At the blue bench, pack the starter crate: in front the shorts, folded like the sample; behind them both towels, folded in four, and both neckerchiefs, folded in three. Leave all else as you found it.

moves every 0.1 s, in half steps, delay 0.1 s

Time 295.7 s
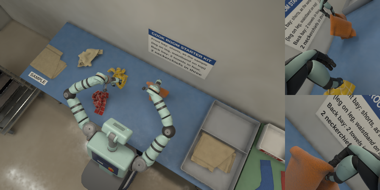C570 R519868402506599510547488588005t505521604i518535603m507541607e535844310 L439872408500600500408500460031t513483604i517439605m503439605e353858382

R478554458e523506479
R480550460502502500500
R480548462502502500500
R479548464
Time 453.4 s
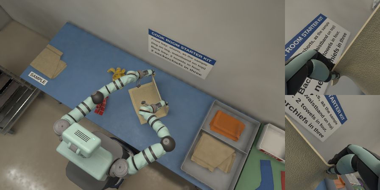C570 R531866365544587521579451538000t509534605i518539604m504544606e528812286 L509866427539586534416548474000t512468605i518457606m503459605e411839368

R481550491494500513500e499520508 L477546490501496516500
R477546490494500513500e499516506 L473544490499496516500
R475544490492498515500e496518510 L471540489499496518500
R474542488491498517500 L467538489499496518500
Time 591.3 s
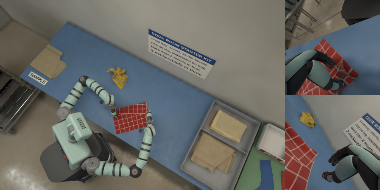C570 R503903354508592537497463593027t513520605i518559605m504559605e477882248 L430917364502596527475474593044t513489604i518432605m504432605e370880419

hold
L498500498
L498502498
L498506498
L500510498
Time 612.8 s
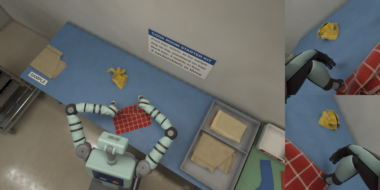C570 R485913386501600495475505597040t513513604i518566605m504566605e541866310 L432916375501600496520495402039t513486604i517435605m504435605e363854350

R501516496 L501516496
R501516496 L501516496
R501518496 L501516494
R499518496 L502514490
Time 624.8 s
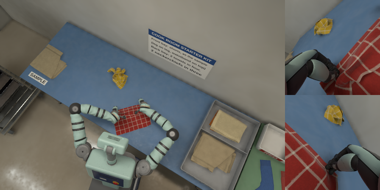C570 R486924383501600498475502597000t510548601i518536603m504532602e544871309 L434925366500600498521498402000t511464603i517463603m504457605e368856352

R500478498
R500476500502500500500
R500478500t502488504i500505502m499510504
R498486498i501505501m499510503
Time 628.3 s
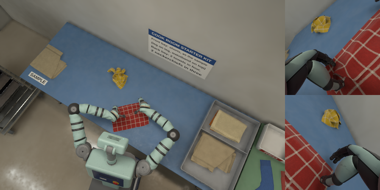C570 R486918382500600500475500597047t512510605i518569605m503569605e545869307 L434923365502600490521490403041t513488604i518436605m503433605e366855352

R495498503 L501480496504500503500i500498500
R496498501 L498486498504500501500
R493498503 L497490504504500501500
R493498503 L497494508506498501500
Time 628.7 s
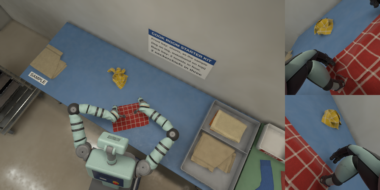C570 R485918383500600500475500597047t512510605i518569605m503569605e544869308 L434919365501600494521493402042t513488604i518434605m503433605e367853351

R493500503 L496496512506498501500
R494500501 L496496514504498501500
R492498501 L495496519504496501500
R491498503 L493496521506498501500
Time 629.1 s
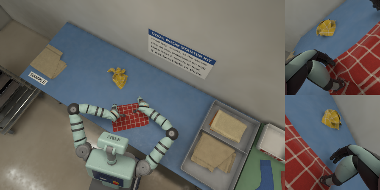C570 R483919384500600500475500597047t512510605i518569605m503569605e542869309 L433919369501600497523497403042t513488604i518434605m503433605e367853351

R494498501 L493496517504498501500
R496498499e493498505 L496496514504498501500
hold
hold
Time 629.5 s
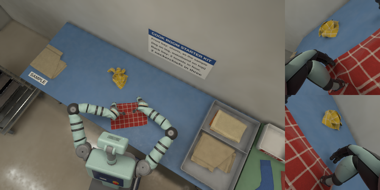C570 R482919385500600500475500597047t512510605i518569605m503569605e541869310 L432919373500600500524500403042t513488604i518434605m503433605e366853351

R498498498
hold
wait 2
Li500488500
hold
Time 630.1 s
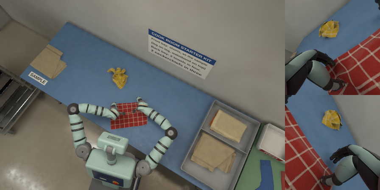C570 R482919385500600500475500597047t512510605i518569605m503569605e541868310 L432919373500600500524500403042t513488604i518433605m503433605e366853351

Li500486499
Li500490499
Li500492499
Li500494499
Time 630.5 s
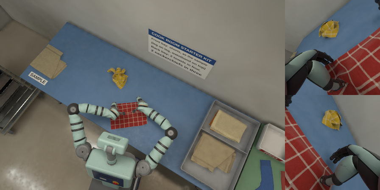C570 R482919385500600500475500597047t512510605i518569605m503569605e541868310 L432919373500600500524500403051t513488604i518416604m503433605e366853351

Li500495499
Li500495499
hold
Li500496499
Li500496499
Li500496499
Lt500498500i500511503m500503500
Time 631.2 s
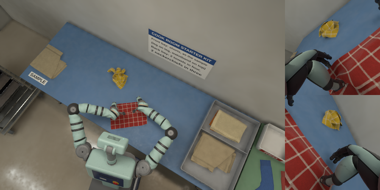C570 R482919385500600500475500597047t512510605i518569605m503569605e541868310 L432919373500600500524500403056t513489604i518406602m503433605e366853351

R500498498500502500500 L500498500502500500500t500493500i500517503m500508500
R500498500500504500500 L500498500504502501500t500490500m500505500
R498500500 L498500500506502501500i500509499m500505500
R496500497502502500500 L498500500506500501500t500498500i500508499m500504500
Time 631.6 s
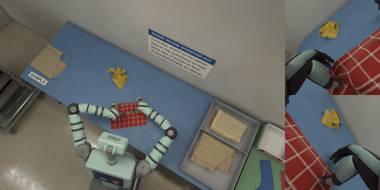C570 R482919385500600500477500597047t512510605i518569605m503569605e541868310 L432919373500600502523502403038t513482604i518423606m503439605e366854351

R498500498502504500500 L500498498506500501500t500499500i500512500
L500498498506502501500t500499500i500513500
R498498500500502500500 L498498500506502501500i500512500
R496500499500502500500 L498498500506500501500t500498500i500501500m500501500
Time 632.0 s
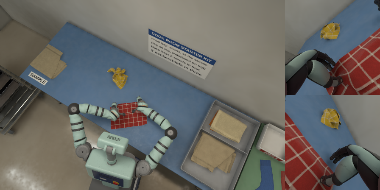C570 R482920385500600500479500598047t512510605i518569605m503569605e541869311 L432919374499600507523507403028t513480604i518436605m503443605e367854351

R498500498500504500500 L498500500506500503500t501486497i500506499m500506499
R498500498 L500500498506502503500t500499500i500504500m500500501
R498500500502502500500 L500498498506502501500t500493498i500508499m500502499
R498500500502502500500 L500498500506502501500t499506501i500502500m500497500
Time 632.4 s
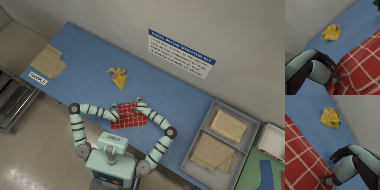C570 R481921386500600500481500598047t512510605i518569605m503569605e540869311 L432920374497599511522511403017t513473603i518442605m503445605e368854351

R498498498500504500500 L500500500506500501500m500498500
R500498498 L500500498506500501500i500499501
R500500500500502500500 L498498498506502501500
R498500500500502500500 L498498500504502501500
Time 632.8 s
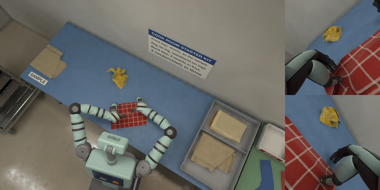C570 R481921386500600501483499599047t512510605i518569605m503569605e540869311 L432920374497599515521516403022t512477604i518443605m503443605e369854352

R498498498500502500500 L498498500502500500500
hold
hold
R498500498 L500500498496500499500
R498502498 L500502498492500499500
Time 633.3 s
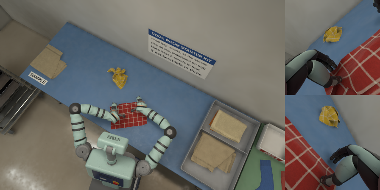C570 R481921386500600501484499599047t512510605i518569605m503569605e539869312 L432921375497599517521517404022t512478604i518443606m503443605e369854352

R500502498 L500502500492502499500
R500502498 L498500500490502498500
R498502498 L498500500490500496500
R498502498 L500502500490500496500
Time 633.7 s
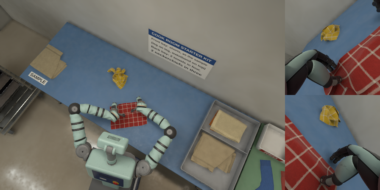C570 R481923386500600500484500599047t512510605i518569605m503569605e539870312 L432922375498600509520509402022t512478604i518443606m503443605e366855352

R500504498 L500502498490500498500
R500504498 L500502498490502498500
R501502496 L500502500490502498500
R499502496 L498502500492500499500
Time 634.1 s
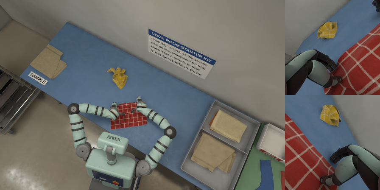C570 R481924386500600501484499599047t512510605i518569605m503569605e539870312 L432923375500600501519501402022t512478604i518443606m503443605e365857352

R498502498 L498502500492500497500
R500504498 L500502500490500496500
L500500500494500499500
Rt501500500
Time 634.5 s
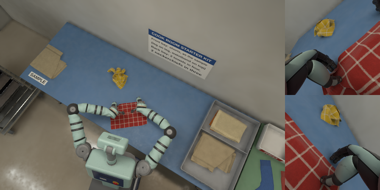C570 R481924386500600500484500599046t512510604i518569605m503569605e539871312 L432924375501600495519495402022t512478604i518444606m503443605e363858352

hold
Li500499499
Rt501503500i500497500m500498500 Lt500498500i500503500m500503500
Rt500505500i500495500m500495500 Lt500496500i500505500m500505500
R501502496i500495500 L500500498i500503500
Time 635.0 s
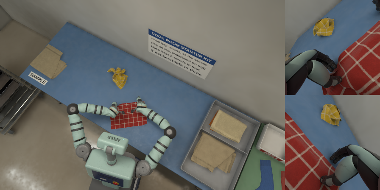C570 R481924386500600500484500599046t512510604i518568605m503569605e539871312 L432924375501600495519495402021t512478604i518444605m503443605e363858352

Ri500495500m500495500 Lt500496500i500505500m500505500
R501502496t500505500i500495500m500496500 Lt500496500i500504500m500505500
R501502496i500495500m500496500 L498498498502500500500i500504500m500505500
R501502496t501505500i500495500m500496500 Lt500496500i500505500m500506500
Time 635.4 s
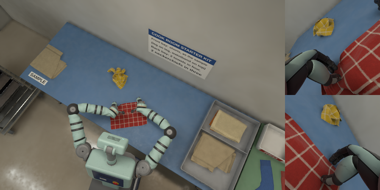C570 R481924385500600500484500599036t512513604i518561605m503562605e540871312 L432924375501600495519495402010t513473604i518451605m503450606e364858352

R501502496i500495500m500496500 Lt500496500i500504500m500506500
R501502496t501505500i500495500m500496500 Lt500496500i500505500m500506499
R501502496i500495500m500496500 L500498498t500495500i500505500m500507499
R501502496t500505500i500494500m500496500 L500498498502500500500t499495500i500505500
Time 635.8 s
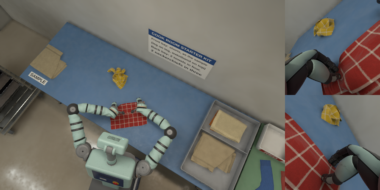C570 R481924385500600500484500599030t512515604i518556605m503558605e540870312 L432924375501600496519496402003t513470605i518455605m503455606e364858352

R501502496t500505500i500494500m500496500 Lt499494500i500505499m500506500
R501502494t500505500i500494499m500496500 L500498498t499493500i500504499
Rt500506500i500493499m500496500 Lt500492499
R501502496t501506500i500494499m500496500 Lt500488497i499505498m501505498
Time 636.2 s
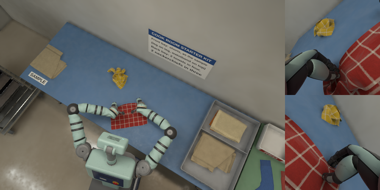C570 R481924384500600500484500599022t512518604i518551606m503553605e540870311 L432924375501600497519497402000t513468606i518459605m503459607e364858352

R501502496t501506500i500495500m500496500 L500500498502500500500t502474490i497515493m502510495
R501502496t501506500i500495500m500496500 Lt504463481i496522487m502514491
R501502496t500507500i500495500m500496500 Lt505459477i496524485m503515490
R501502496t500507500i500494499m500496500 Lm503514491
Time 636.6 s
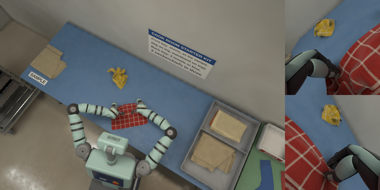C570 R481924384500600500484500599012t512522605i518545606m503548605e541870311 L432924375501600498519497402000t512463605i518462604m502460606e364858352

Rt501508499i500494498m500496500
R501502496t501508499m500495500 L500498498
Rt501508499m500495500 L500498498502500500500
R501502496t501502499m500495500
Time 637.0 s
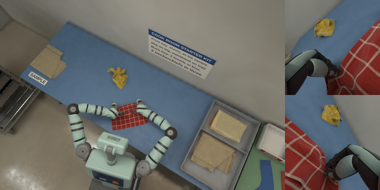C570 R481924383500600500484500599003t512527605i519541605m503544605e541870311 L432924375501600498519498402000t512461605i518462604m503459607e364858352

Rm500494499
Rt502516495i498493497m500495497
R501502496t503530488i497485493m501492495
Rt505538480i497479488m501490493
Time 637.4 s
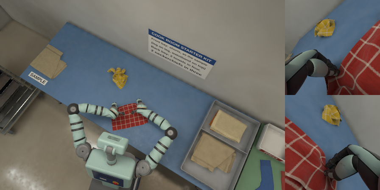C570 R481924383500600501484499599000t512528605i518540605m503541605e541870311 L432924375500600498519498402000t512461605i518462604m503459607e364858352

Ri497478487
Rt505534481i497478487m500489493
hold
Rm500488493
Ri497478487
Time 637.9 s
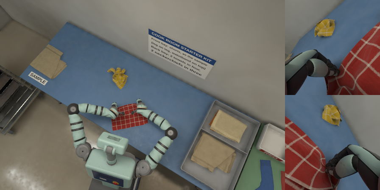C570 R481924383500600501484499599000t513532604i518540605m505542605e541870311 L432924375500600498519498402000t512461605i518462604m503459607e364858352

hold
R500494498 L500492498
R500488498m502488493 L500488498
R500484498t505533481 L498484500
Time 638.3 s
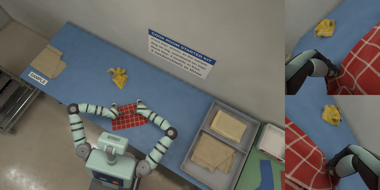C570 R481924383500600500484500599000t513533604i518540605m503540605e541870310 L432924375500600498519498402000t512461605i518462604m503459607e364857352

R500482498t505533481 L498482498
R500482498 L500482498
R500482498i497477486 L500484498
R500482498 L500486500
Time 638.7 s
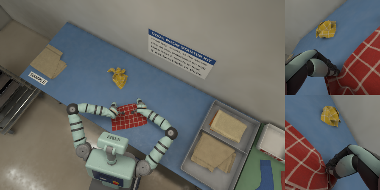C570 R481921383500600500484500599000t513533604i518540605m503540605e541868310 L432921375500600498519498402000t512461605i518462604m503459607e364856351

R498482498 L500486500
R498482498 L498484498
R500484498 L498484498
R500490498
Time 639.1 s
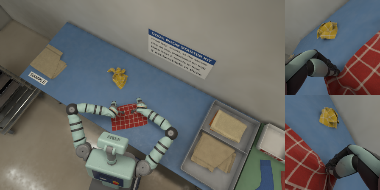C570 R481918383500600500484500599000t513533604i518540605m503540605e541867310 L432918375501600498519498402000t512461605i518462604m503459607e363855351

hold
L500498498
hold
Lt506465480i496521487m502515491
Lt504480490i498508496m501504496
L500496498t501507500i501488502m500486499
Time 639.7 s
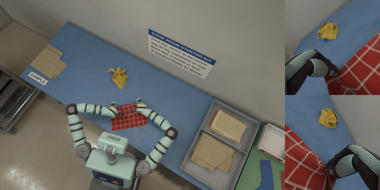C570 R481917383500600501484499599000t513533604i518540605m503540605e541866310 L432917375500600498519498402000t512461605i518462604m503459607e363854350

Lt501525500i500474501m501478499
Lt500528501i498475501m501475500
Lt500526500i499481500m501483499
Lt500512499i498491499m500492499
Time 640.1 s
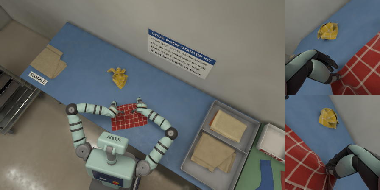C570 R481917383500600501484499599000t513533604i518540605m503540605e541866310 L432917375500600498519498402024t513477605i520442606m503439606e363854350

Lm500499499
hold
hold
Li500499500
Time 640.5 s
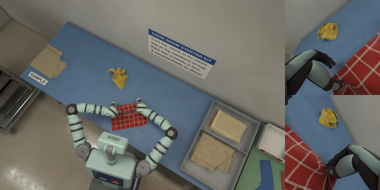C570 R481917383500600501484499599000t513533604i518540605m503540605e541866310 L432917375500600498519498402044t513489604i518433605m504432605e363854350

hold
L498496498
L498494498
hold
L500496498
L500496498
hold
L500494498
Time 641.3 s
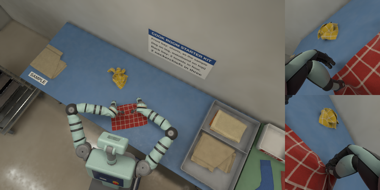C570 R481917383500600501484500599000t513533604i518540605m503540605e541866310 L432917375500600498519498402044t513489604i518432605m504432605e363854350

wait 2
L498496498
hold
L501496496
hold
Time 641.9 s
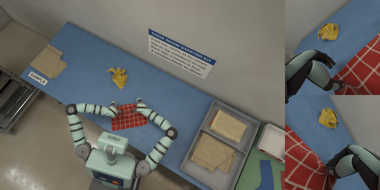C570 R481917383500600501484500599000t513533604i518540605m503540605e541866310 L432916375500600498519498402044t513489604i518432605m504432605e363854350

L500496498
hold
L498498498t500496500i500503500m500503500
L500504500502500500500t500494500m500501500
L502508500t501483498i499511499m500505499
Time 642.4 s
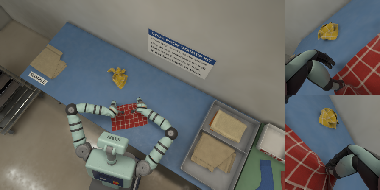C570 R481917383500600501484499599000t513533604i518540605m503540605e541866310 L432916375500600498519498402041t513488604i518434605m504434605e363854350

L502510500502500500500t500497500i500502500m500501500
L500510502504500501500t501487497i500509498m500506499
L500510502504500501500t499507501i500496501m500500501
L502508502504500501500
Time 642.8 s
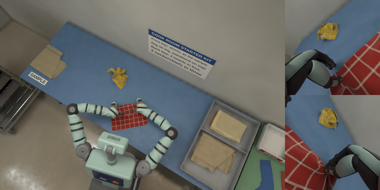C570 R482917383500600500484500599000t513533604i518540605m503540605e541866310 L432919376500600501519501402024t514476603i518441604m504438604e364855351

L502508500
L502508500502500500500
L500504500
hold
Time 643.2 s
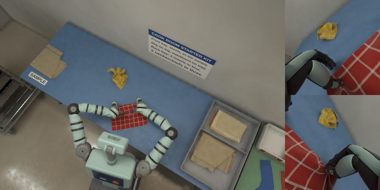C570 R482917383500600500484500599000t513533604i518540605m503540605e541866310 L432922377499600502519502402036t512485604i517436606m504436605e365857352

hold
hold
L500500498
L500504498
L500504498
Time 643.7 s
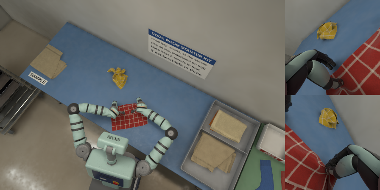C570 R481917383500600501484499599000t513533604i518540605m503540605e541866310 L432922377499600502519502402036t512485604i517436606m504436605e365857352

L500504498
L498504498
L498504498
L500504498
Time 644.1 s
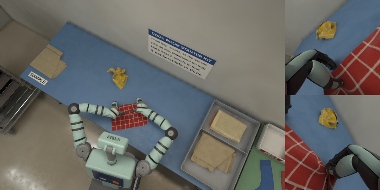C570 R481917383500600500484500599000t513533604i518540605m503540605e541866310 L432924377499600502519502402036t512485604i517436606m504436605e365858352

L500504498
L498504498
L498506498t501501500
hold
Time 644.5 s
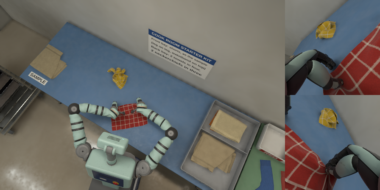C570 R482917383500600501484499599000t513533604i518540605m503540605e541866310 L432924377500600502519502402035t512484604i517436606m504436605e365858353

hold
L500506498t501498501i500504500m500503500
L501506496t501496501i500506500m500505500
L499506496i500506500m500505500
L499506496t501496500i500506500m500505500
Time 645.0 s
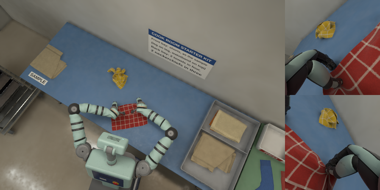C570 R482917383500600501484499599000t513533604i518540605m503540605e541867310 L433924376500600502519502402029t512482605i517441606m504440605e365858353

L499506496t501495500i500506500m500505500
L499506496i500506500m500505500
L499506496t501496500i500506500m500506500
Lt501495500i500506500m500506500
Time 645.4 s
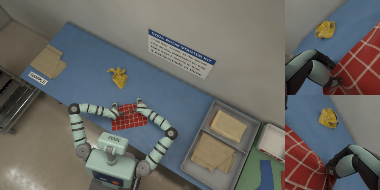C570 R482917383500600501484499599000t513533604i518540605m503540605e541867310 L433924375500600502519502402020t512479604i517447606m504445606e366858353

L498506498t501495500i500507500m500506500
L499506496i500507500m500506500
Lt501495500i500507499m500506499
L498506498t501495500i500507499m500506500
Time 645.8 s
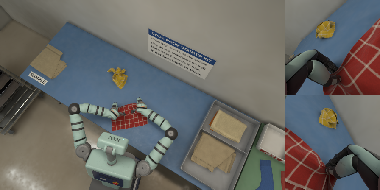C570 R482917383500600501484499599000t513533604i518540605m503540605e541867310 L433924375500600502519502402010t512476605i517454606m504453606e366858353

L499506496t501494500i500507498m500506500
Lt501499500m500505500
L499506494i500502499m500506499
Lt502484495i499510496m500505497
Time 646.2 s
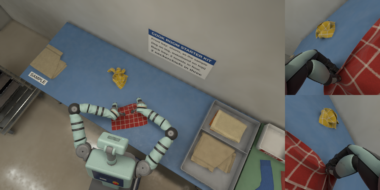C570 R482917383500600501484499599000t513533604i518540605m503540605e541866310 L433924375500600502519502402005t512475605i518457606m504458606e366857353

L499506494t504471488i498518491m500508494
L499506494t505462480i497525486m501511492
L499504494t505466482
L499504494m503511494
